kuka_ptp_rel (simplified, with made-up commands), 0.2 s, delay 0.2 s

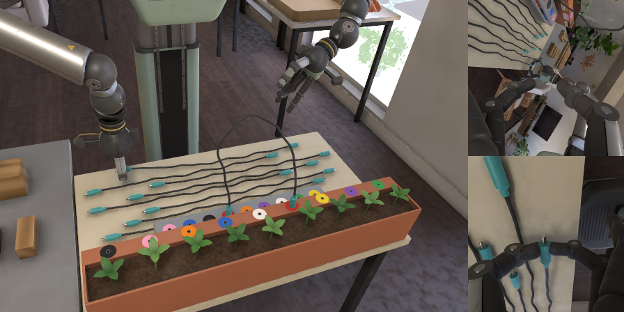R joints 83 53 -113 121 -67 -17 -25, 387 -249 20, 0 1 -100, -100 1 0, 7, tips 0 -14 128, 23 79 144, 0 10 130, -23 87 141. L joints 67 88 -86 129 -20 23 -102, 437 173 242, 26 -86 -43, 39 -32 87, 27, tips 0 23 145, 23 -102 130, 0 -21 147, -23 -103 129. Torso joints 746. Base. Camera 1162 -278 711, -70 32 -64, 36 93 7

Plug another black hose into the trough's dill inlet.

R: PTP_REL {A1 1.76, A2 -0.34, A3 1.94, A4 -0.28, A5 -0.54, A6 5.84, A7 -6.08}
R: GRIP(0.0)
L: PTP_REL {A1 -1.03, A2 -4.85, A3 0.35, A4 3.41, A5 0.48, A6 -8.05, A7 1.92}
L: GRIP(27.5)
